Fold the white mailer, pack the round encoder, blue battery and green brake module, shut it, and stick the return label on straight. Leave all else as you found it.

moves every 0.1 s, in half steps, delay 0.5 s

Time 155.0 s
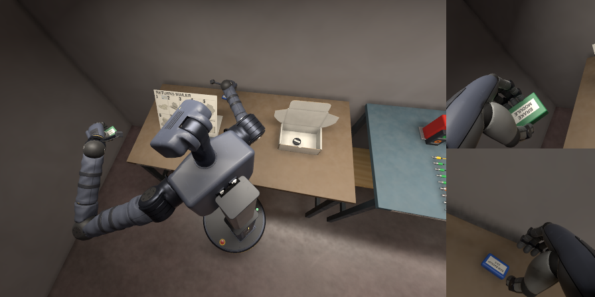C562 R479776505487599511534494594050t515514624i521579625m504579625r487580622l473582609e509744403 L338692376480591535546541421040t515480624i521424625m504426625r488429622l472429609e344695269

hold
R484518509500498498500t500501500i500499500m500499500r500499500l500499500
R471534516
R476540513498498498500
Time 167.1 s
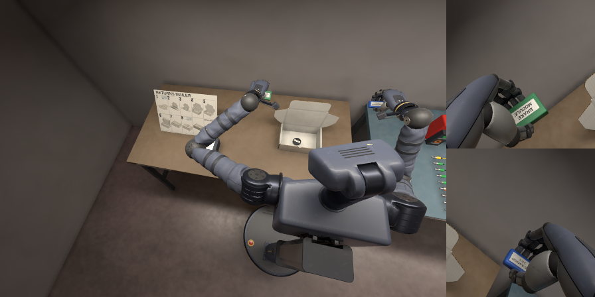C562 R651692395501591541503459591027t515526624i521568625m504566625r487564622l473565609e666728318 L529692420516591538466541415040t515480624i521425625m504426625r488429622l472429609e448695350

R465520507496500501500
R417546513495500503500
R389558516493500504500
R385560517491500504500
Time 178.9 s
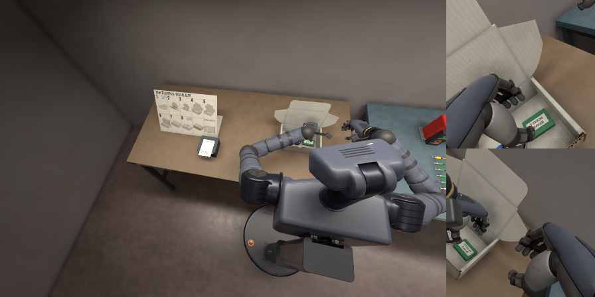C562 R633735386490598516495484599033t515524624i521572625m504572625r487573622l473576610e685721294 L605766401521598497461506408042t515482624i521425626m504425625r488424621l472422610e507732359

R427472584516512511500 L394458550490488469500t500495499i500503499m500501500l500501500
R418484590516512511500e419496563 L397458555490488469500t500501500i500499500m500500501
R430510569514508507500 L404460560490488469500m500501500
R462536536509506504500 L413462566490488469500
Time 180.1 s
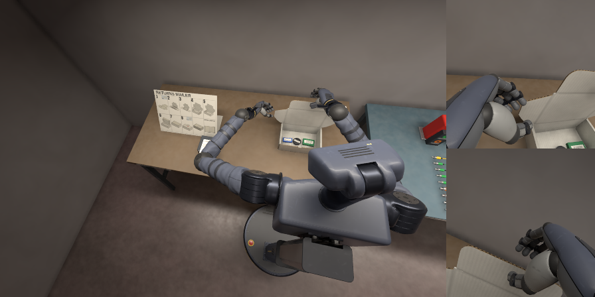C562 R596717426478588543520461590036t515521624i521572625m504572625r487573622l473575610e650726332 L543737428579561493490501401026t515474624i521433625m504433625r488432621l472430610e454716344

hold
R502500500 L502502500
R502500500
hold
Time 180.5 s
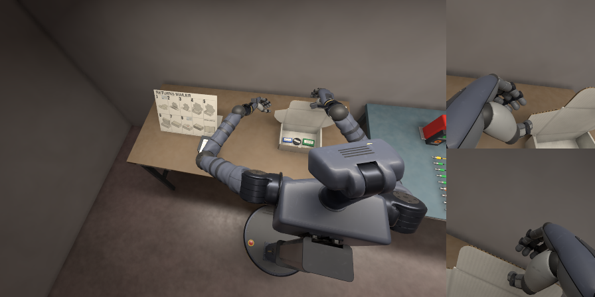C562 R596717426478588543520461590036t515521624i521572625m504572625r487573622l473575610e650726332 L541736432582557494492500400026t515474624i521433625m504433625r488432621l472430610e455717345

hold
R498518500498500502500t500501500i500498500m500499500r500498500
R496536501496500503500t500504500i500495500m500495500r500495500l500497500
R496544499496500501500i500495500r500495500
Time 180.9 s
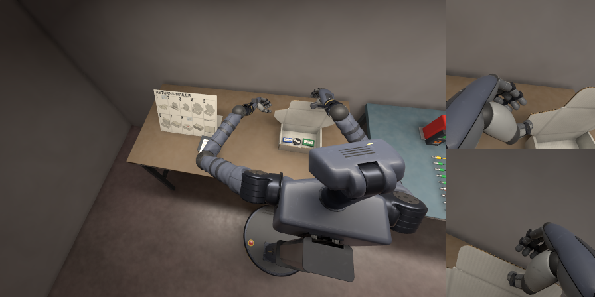C562 R596717426478588543520461590036t515521624i521572625m504572625r487573622l473575610e650726332 L542736432582557494492500400026t515474624i521433625m504433625r488432621l472430610e455717345

R498538498496500501500t500504500i500495500m500495500r500495500l500496500
R500524498t500504500l500496500
Rt500501500i500499500m499500500l500495500
R500500500t500510498i500494499m500497499
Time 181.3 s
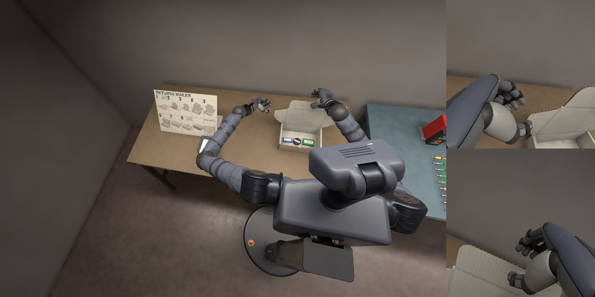C562 R596719426478588543520461590036t515521624i521572625m504572625r487573622l473575610e650727332 L542736432582557494492500400026t515474624i521433625m504433625r488432621l472430610e455717345

Rt499504500i500496500m500495500r500495500l500495500
Ri500495500l500495500
Rt500501501i500496500m500496500r500495500l500494500
Rt500503500i500495500m500495500r500494500l500494500
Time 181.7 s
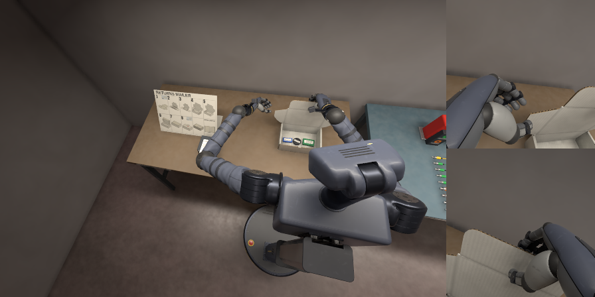C562 R596727426477589540521464591025t515526624i521566625m504566625r487567622l473571610e649730329 L542736432582557494492500400026t515474624i521433625m504433625r488432621l472430610e455717345

Rt500504500i500495500r500495500l500494500
Rt500504500i500496500m500496500r500494500l500494500
Rt500504500i500495500m500495500r500494500l500494500
Rt500504500i500495500m500495500r500494500
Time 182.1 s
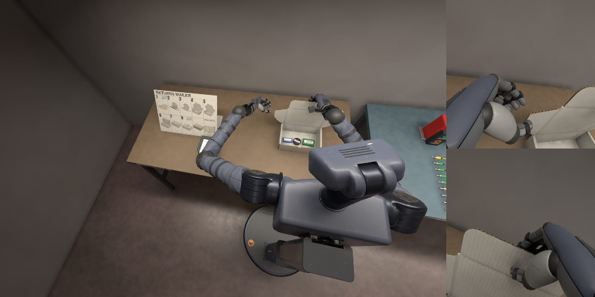C562 R596727426477589540521464591015t515531624i521561625m504562625r487563622l473565610e649730329 L542736432582557494492500400026t515474624i521433625m504433625r488432621l472430610e455717345

Rt500502500m500495500
Rt501507498i499496498m500499499r500496500l500497500
Rt502518493i499491496m500498498
Rt503527488i499487494m500496497
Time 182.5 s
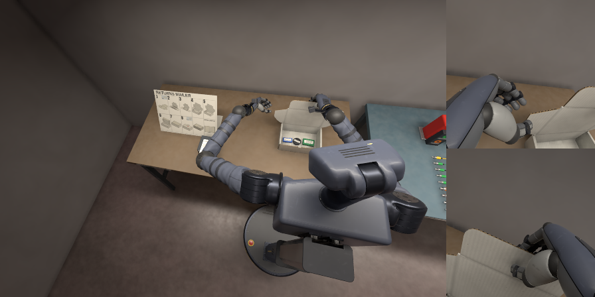C562 R596727426477589540521464591006t515535624i521555625m504557625r487557622l473558610e649730329 L542736432582557494492500400026t515474624i521433625m504433625r488432621l472430610e455717345

R500500498502502500500t503527488i499486494r501496498l501497499
R496500482515502495500i499485493m500495497r502494497
R491502465531502490500
R489504457536504487500i497485493
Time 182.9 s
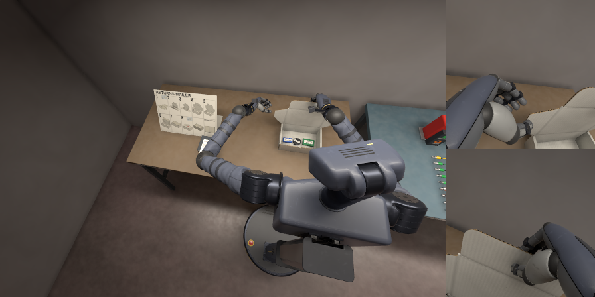C562 R596727426477589540521464591001t515536625i521553626m504552625r487551622l473553610e649730329 L542736432582557494492500400026t515474624i521433625m504433625r488432621l472430610e455717345

R488506460533506483500m501496499r500497498e501536453
R489510464531510480500e494532458
R489512467531512480500
R488516472531514480500
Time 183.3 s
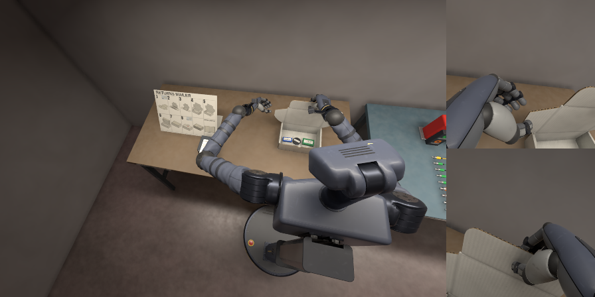C562 R595727424479587544520460589000t516539624i523552625m504551624r487549622l473551610e650731327 L542737432582557494492500400026t515474624i521433625m504433625r488432621l472430610e455717345

R491520477528516478500
R492526479528516478500
R493532483531516480500t500525489i501483493m500495497e478520472
R495542487529514484500e485516475
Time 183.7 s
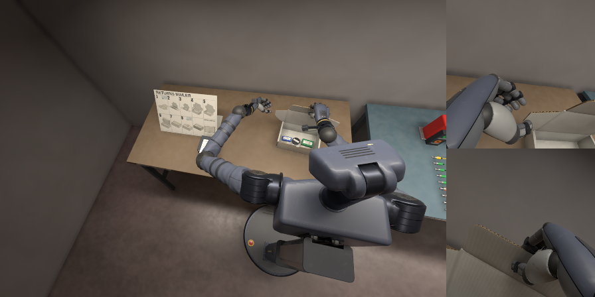C562 R594728416492575566518436575000t516539624i519553625m504551624r487548621l473550609e650739317 L542736432582557494492500400026t515474624i521433625m504433625r488432621l472430610e455717345

R498550488526510489500t500518492i501485494m500496498r501498499e489512478
R500542488517506493500t500506498i502494498m500498499r500499500
R502528491504502497500t501499500i501500500m501500500r500501500l500501500
R503520495491498504500t501498500i501502500m500502500r500502500l500503500
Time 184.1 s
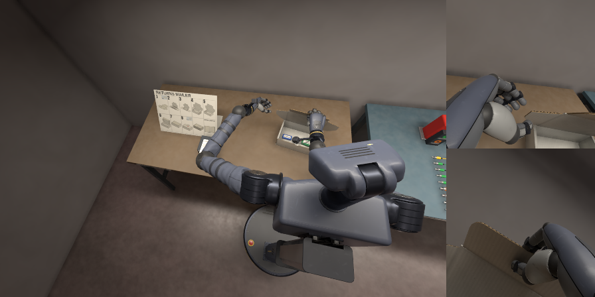C562 R592730411510558581513419557000t517540623i519553625m505551624r487548621l473550609e644746308 L542736432582557494492500400026t515474624i521433625m504433625r488432621l472430610e455717345

R502516500479496508500t500499500i500500499m501500500r500501500l500501500 L500500500
R504514501474492511500t500498500i500500499m500501500r500501500l500502500
R504512499474488513500t500496500i500503499m500504500r500504500l500504500
R504512499475486515500t499489501i501512500m500514501r500517501l500517500
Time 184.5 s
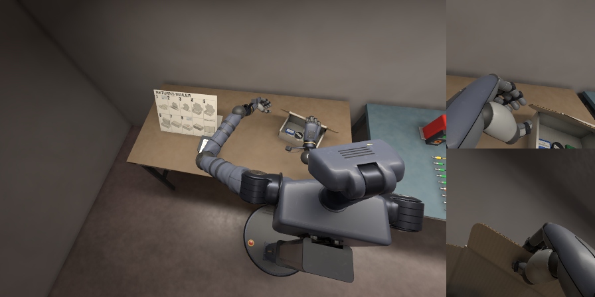C562 R591737407520541589509409540000t516540623i518554626m504551624r488548621l473550609e642749303 L542736432582557494492500400026t515474624i521433625m504433625r488432621l472430610e455717345

R504510499473486518500t499496501i501507500m499510500r500511500l499510500
R504506499471486520500t499490501i502512499m499513500r500513500l500511500
R504506501471486520500t499496500i502505499m500503500r500505500l500506500e529484514
R504510501473488520500t499491500i503509499m500506500r500509500l500511500
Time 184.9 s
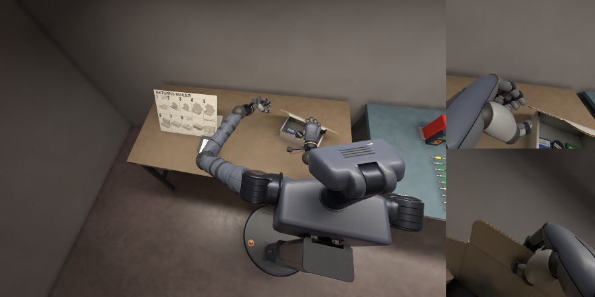C562 R591741407515553584512415551002t517538623i518556625m505553625r487550621l473551609e643749302 L542736432582557494492500400026t515474624i521433625m504433625r488432621l472430610e455717345

R504506499477490519500t500495500i503504499m500502500r500505500l500506500
R499486484486494511500t500491500i502509499m500508500r500509500l500509500
R496462470m500507500
R503442465i499500501m500506500e514490507
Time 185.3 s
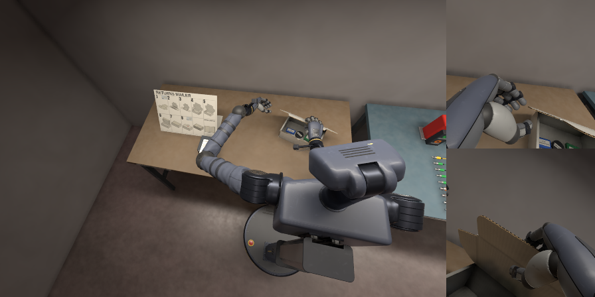C562 R591744406498570572516429569022t516531624i519568625m504566625r487564621l473564609e648747302 L542736432582557494492500400026t515474624i521433625m504433625r488432621l472430610e455717345

R512432467i498495502e521484512
R510456480i498493502m500499500
R505486493m500497500
Ri499496500
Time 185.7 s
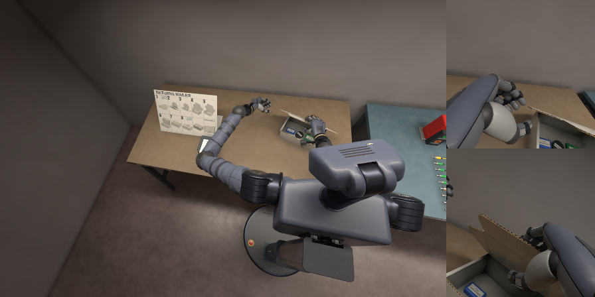C562 R591744404484579559518443580039t515522624i523578624m504574625r487573622l473574609e653744304 L542736432582557494492500400026t515474624i521433625m504433625r488432621l472430610e455717345

Ri499496499
hold
hold
R500500498i501499500
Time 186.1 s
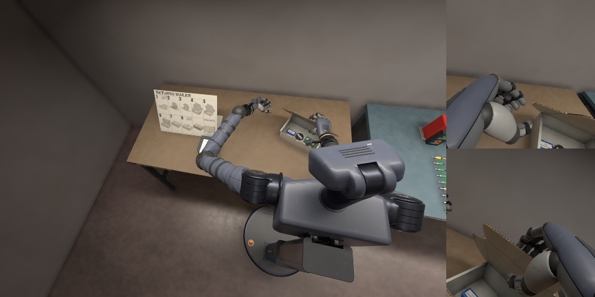C562 R593732398484579559518444581046t515517624i521578626m504579625r487577622l473579609e656742306 L542736432582557494492500400026t515474624i521433625m504433625r488432621l472430610e455717345

R498500498
hold
hold
Ri500500499
hold
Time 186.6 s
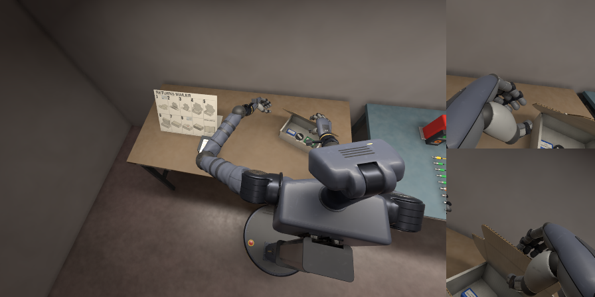C562 R593732398484579559518444581043t515517624i520575625m504576625r487577622l473579609e656742306 L542736432582557494492500400026t515474624i521433625m504433625r488432621l472430610e455717345

R495490495 L502510500509510504500t500504500i500496500m500496500r500496500l500496500
R487476484 L506526499527528513500
R486462480i500500501 L510538498540538516500
R491450487500502500500 L511540496542540518500
R496442499502504498500t500501500l500496500e484486540 L515538495542542518500
R499438506503506495500t500509499i500496499m500497499r500499500e485482548 L517536495544542518500
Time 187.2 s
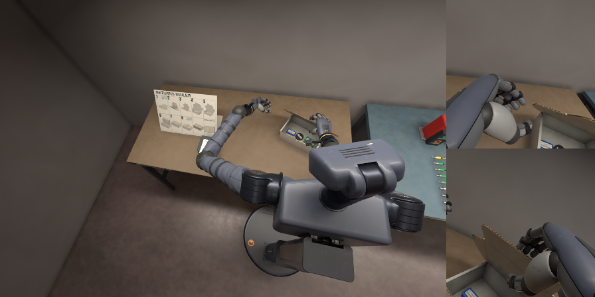C562 R593732398484579559518444581044t515517624i521576625m504576625r487577622l473579609e655742306 L542736432582557494492500400026t515474624i521433625m504433625r488432621l472430610e455717345

R506446529505508495500t500503500i500496500m500496500r500496500l500497500e484480550 L519536494545542520500
R514458569507510495500t501510498i500493499m500497499e484474552 L519534492545542520500
R512472571507508495500t502522495i500488498m500493499 L521530492544542518500
R507488537t500503500i500498500m500499500 L521530492542542518500
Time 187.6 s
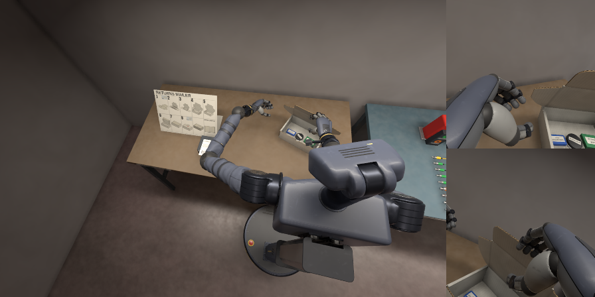C562 R590724394484579559519444580044t515517624i521576625m504577625r487577622l473579609e652742309 L543744432572568490466522408034t515478624i521429625m504429625r488428621l473427610e460722346

Rt499491502i500505501 L522528489543542520500
L524524487545542520500
L524522487545542520500
L524522489542542518500
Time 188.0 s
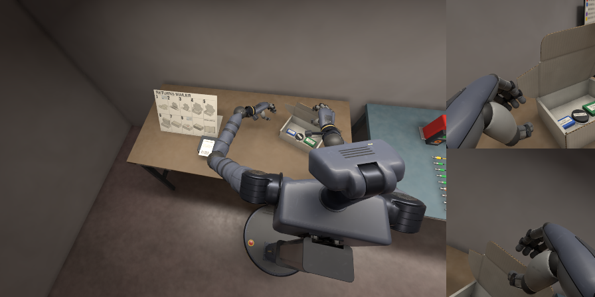C562 R592713402491577563521440577034t515523624i521571625m504573625r487574622l473575609e649737320 L547752430559581494436542436034t515478624i521429625m504429625r488428621l473427610e468726348

L528522486542542518500
L531516482542542518500
L536512478542542518500
L538510478542540518500e511492514
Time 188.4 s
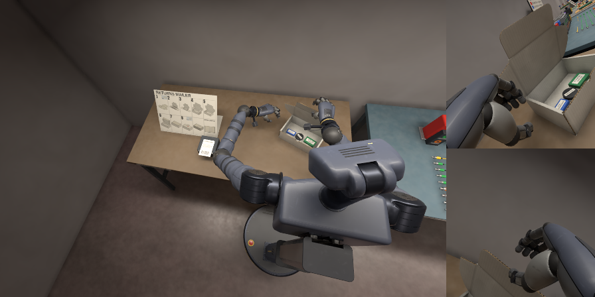C562 R593711407493576564522438576033t515524624i521571625m504572625r487573622l473575609e648736323 L552759428546588505415546475034t515478624i521429625m504429625r488428621l473427610e475728352

L537512480543540520500
L532518485543542520500
L530528496535534513500
L526544509522520506500
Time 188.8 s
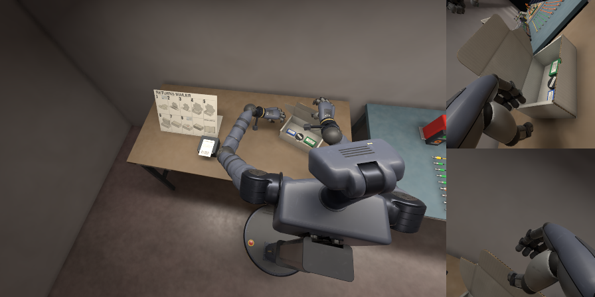C562 R592711407493576564522438576036t515521624i521572625m504572625r487573622l473575609e648736323 L557764426538590521408534518034t515478624i521429625m504429625r488428621l473427610e479727355

L522556520513508502500
L521560522506502499500
L518558519502500498500
L513548516
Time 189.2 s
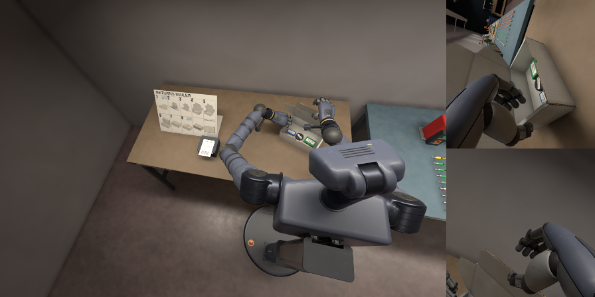C562 R593711407493576564522438576036t515521624i521572625m504572625r487573622l473575609e648736323 L565766423534585539417509554034t515478624i521429625m504429625r488428621l473426610e483726358

L508532511t500496500i500504500m500504500r500505500l500504500
L503514504
Lm500505500r500505500l500504500
Lt500497500i500504500m500505500r500505500l500505500
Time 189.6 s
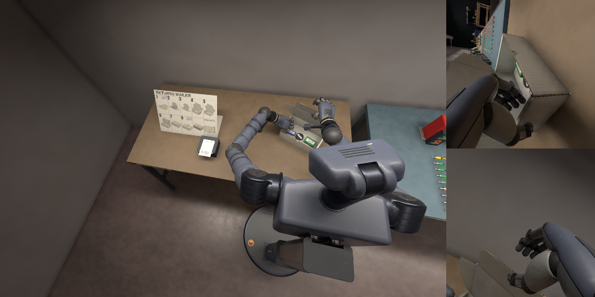C562 R593711407493576564522438576036t515521624i521572625m504572625r487573622l473575609e648736323 L571778426536581545422500563034t515478624i521429625m504429625r488428621l473426610e491729359

Lt500497500m500505500r500505500l500505500
R500500500 Li500504500m500505500r500505500l500506500
Lt500497500i500504500m500505500r500505500l500506500
Lt500497500i500504500m500505500r500505500l500506500
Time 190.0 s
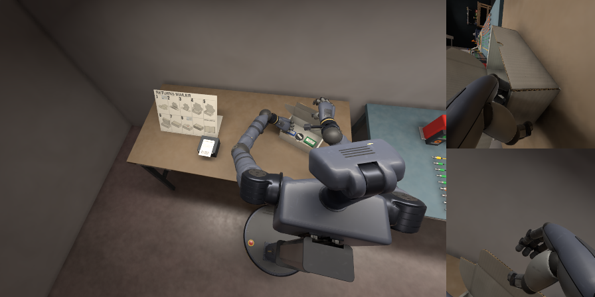C562 R593711407493576564522438576036t515521624i521572625m504572625r487573622l473575609e648736323 L573785429537581546422500563028t515475624i521432625m504432625r488432621l473429610e497730360

Lt500496500i500504500m500505500r500505500l500506500
Lt500496500i500504500m500505500r500505500l500506500
Lt500496500i500504500m500505500r500505500l500506499
Lt500496500i500504500m500505500r500505500
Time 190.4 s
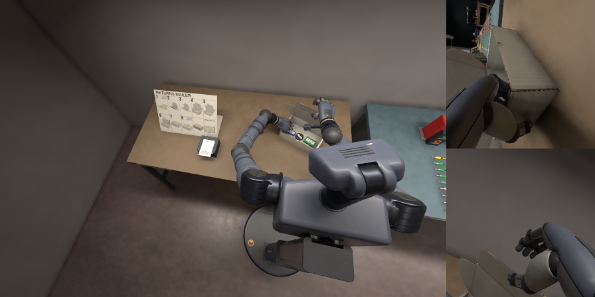C562 R592711407493576564522438576036t515521624i521572625m504572625r487573622l473575609e648736323 L573785429537581546422500563020t515472624i521436625m504438625r488438621l472435610e497730359

Lt500501500i500504500m500500499r500500499
Li500504500m500499499r500499499l500501500
Li500505500
Lt500491498i500503499m500503499
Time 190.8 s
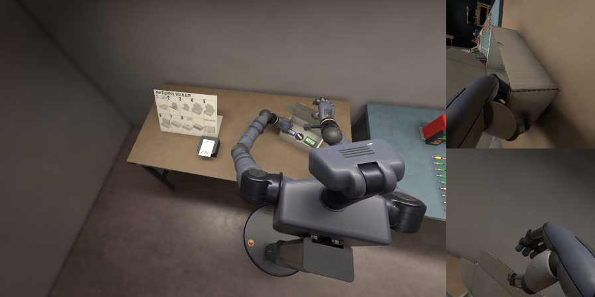C562 R592711407493576564522438576036t515521624i521572625m504572625r487573622l473575609e648736323 L573785429537581546422500563011t515468624i521441625m504444625r488444622l472443610e497730359

Lt502476492i499510495m501507498r500502500
Lt504464484i498516491m501510496r500503499l501502500
Lt505463481i498519490m501510495r501504498l501502499
Lt505463481i500520490m501511494r501504498l501503499
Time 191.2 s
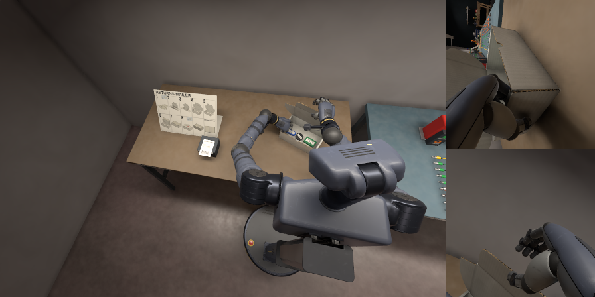C562 R593711407493576564522438576036t515521624i521572625m504572625r487573622l473575609e648736323 L573785428537581546422500563009t515469624i521445625m504445625r488445621l472446609e497730359

Ll501503499
Lt505464482r500503499
hold
hold
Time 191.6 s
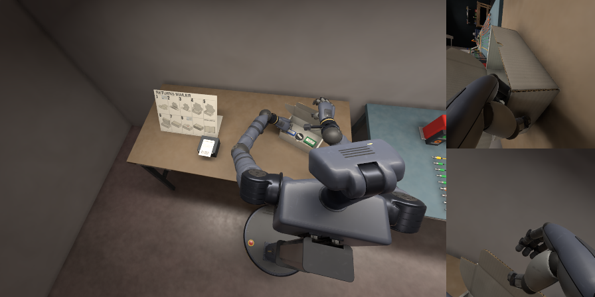C562 R592711407493576564522438576036t515521624i521572625m504572625r487573622l473575609e648736323 L572785429537581546422500563004t515465624i520447625m504446625r487446621l472446609e497730359

hold
L498498502
hold
hold
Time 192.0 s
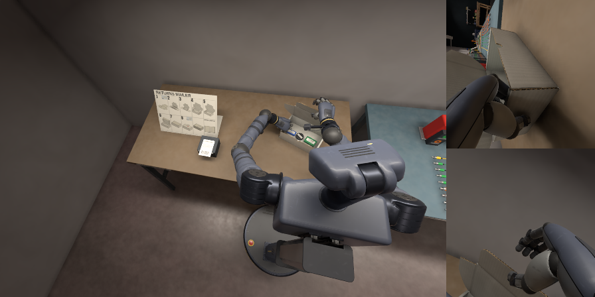C562 R592711407493576564522438576036t515521624i521572625m504572625r487573622l473575609e648736323 L573785429537581546422500563004t515465624i519447625m505446625r488446621l472447609e497730359

hold
L490498482500490500500
L480498461500480500500
L476498452500476498500t504465482i500520490m499512494r501503499l501503499
L478498451500476498500
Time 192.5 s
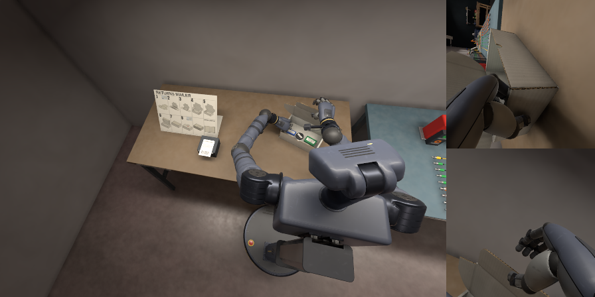C562 R592711407493576564522438576036t515521624i521572625m504572625r487573622l473575609e648736323 L572785429537581546422500563003t516465624i519446625m505446625r488446621l472447609e497730360

L480498453500476500500
L483500455500476500500
L483500455500478498500i498520491m503510495e451504461
L485498456500480498500
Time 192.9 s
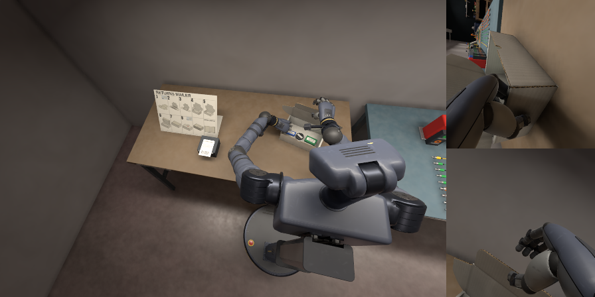C562 R593711407493576564522438576036t515521624i521572625m504572625r487573622l473575609e648736323 L570785425533581548418499557003t516464624i519446625m505446625r488447621l472448609e491732356

L490498471500486498500
Lt502465482i499521489m500512493r500503499
hold
hold
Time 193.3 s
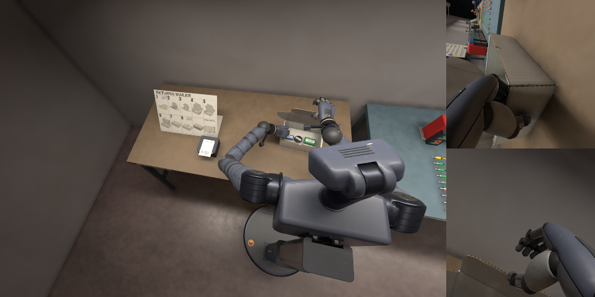C562 R592711407493576564522438576036t515521624i521572625m504572625r487573622l473575609e648736323 L565785415523581554409499541003t516464624i522446625m502447625r488447621l472449609e479735346

Lm503511494
hold
hold
L500498498
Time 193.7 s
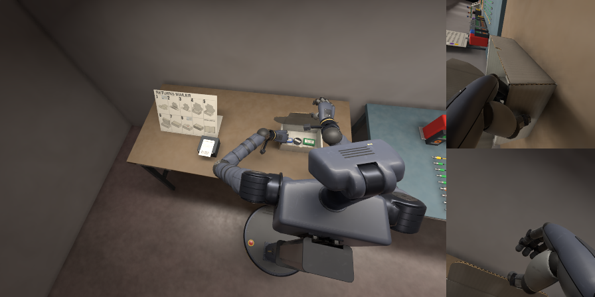C562 R592711407493576564522438576036t515521624i521572625m504572625r487573622l473575609e648736323 L563785409518581556405500531003t517464624i520445626m504447625r488447621l472449609e473736341

hold
hold
Lt502466483i500522489
R500504500500498500500t500503500i500497500m500497500r500496500l500497500
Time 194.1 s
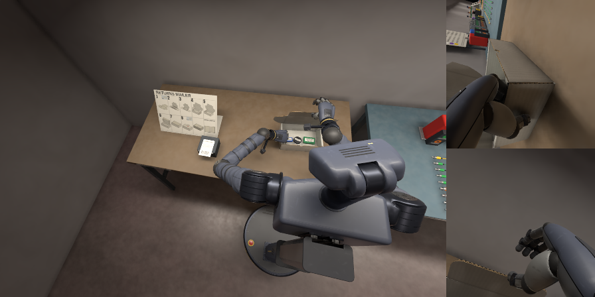C562 R592711407493576564522438576036t515521624i521572625m504572625r487573622l473575609e648736323 L563785409518581555405500531003t516464624i519445625m501447625r488448621l472449609e473736341

R502524510500486500500t501508499m500499500 L500502500
R506548519502478500500t500504500i500497500m500498500l500497500 L500506500
R506556521502480500500t500504500i500495500m500496500r500495500l500495500 L502508498
R504554518502488500500r500496500 L502510498
R503552516t500504499i500498499m500499500e510508480 L500512498t501466483i499521490m504512494l500501500
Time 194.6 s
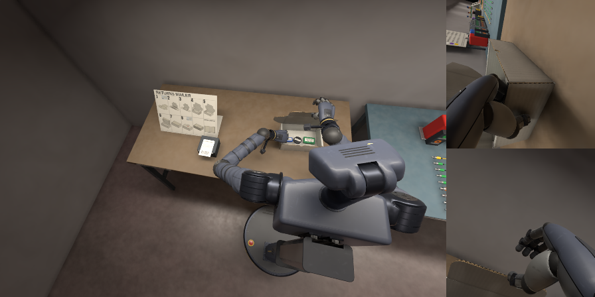C562 R592711407493576564522438576036t515521624i521572625m504572625r487573622l472575609e648736323 L563785409518581555405500531003t516464624i520445625m501447625r488448621l472449609e473736341

R503546514t501516496i500492498m500497499
R502526508t500504499i500498500m500499500
R500510502t501509497i500494499m500497499
R500502502t499491502i500504501m500500501
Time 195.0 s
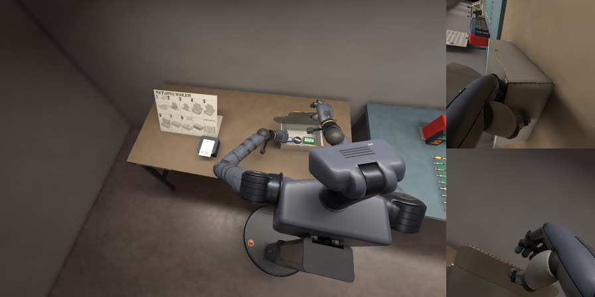C562 R593721411485576563511438577026t515527624i521567625m504568625r487568622l472570609e654737317 L563785409518581556405500531003t516464624i521445625m501447625r488448621l472449609e473736340

Rt499496502i500499501m500497501r500496500l500496500 Lt500466483m497513492l502502499
Rt499497503i500499501m500497501r500495500l500495500
Rt500502501i500496500m500495500r500495500l500495500
Rt500504500i500495500m500494500r500495500l500495500
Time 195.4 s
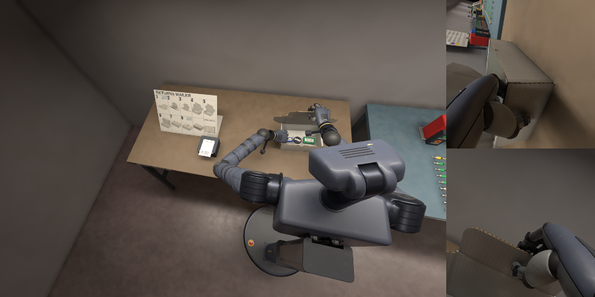C562 R593728413484575564510437577013t516536622i521562625m504566625r487566622l472568609e655738314 L563785409519581556405500531003t516464624i520446625m508447625r488448621l471449609e473736340

Rt500505500i500495500m500495500r500495500l500495500
Rt500505500i500495500m500495500r500495500l500495500
Rt500504500i500494500m500494500r500495500l500495500
Rt500505500i500495500m500494500r500494500l500495500
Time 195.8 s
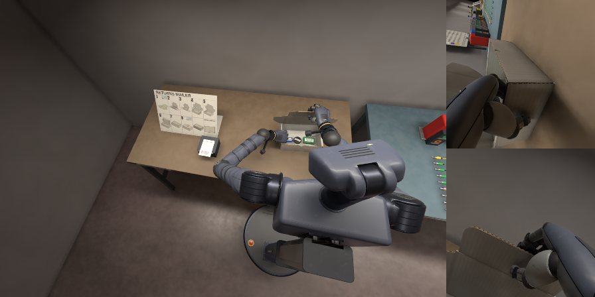C562 R593729413484575564511437577014t515532624i521561625m504562626r487562622l472564609e655738314 L563785409519581556405500531003t516464624i520446625m507447625r488448621l472450609e473736340

Rt500507498i500496499m500498499r500494500l501494500
Rt502522491i499490495m500497497
Rt505535481i499483491m501494495r501495498l501498499
Rt505538478i498481490m501492495r502493497l501497499 Lm499514492l503502499
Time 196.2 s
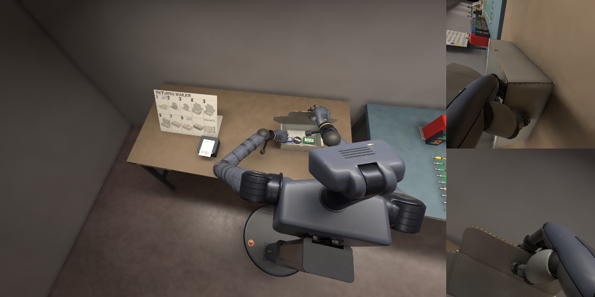C562 R593728413484575564511437577003t515537625i521555626m504556626r487556622l472558609e655738314 L563786409519581556405500531003t516464624i520445625m506447625r488448621l472450609e473736340

R500500502502500500500t505537479i499480490m501491495
R499502496511506494500t505536480m500491496 Lm500513493
R496506491524512487500r501493496l501496499 Lt502466483m504510494l502501500
R494508489530514486500
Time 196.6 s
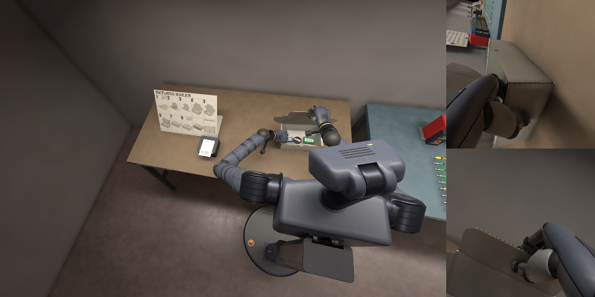C562 R593729413484576564510437577000t515539625i521553625m504553625r487552623l472554610e655738314 L563786409519581556405500531003t516464624i520445625m506447625r488448621l472450609e473736340

R496508491530516486500
R497510495529518484500m501492496l503495498 Lm502513493
R497510496529518484500e469522478
R496516493532514487500 Lm499514492r500503499l501502499
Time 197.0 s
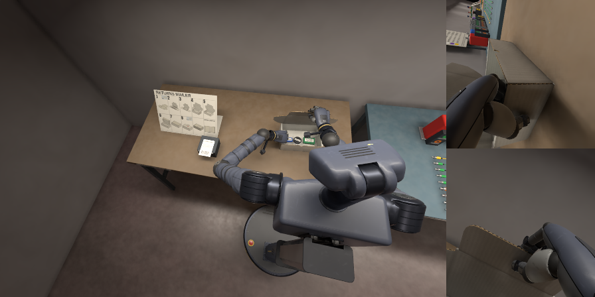C562 R593729412489572568509433573000t516540624i522553625m504552624r488551623l472554610e654739313 L563786409518581556405500531003t514464624i519445625m501448625r488448621l472450609e473736340

R498524488535512489500 Li500518491m497515491
R497534484531508492500
R495540487525506495500t503535480l505495498
R496548493516504497500 L502508500t504464483i501520490m501511494
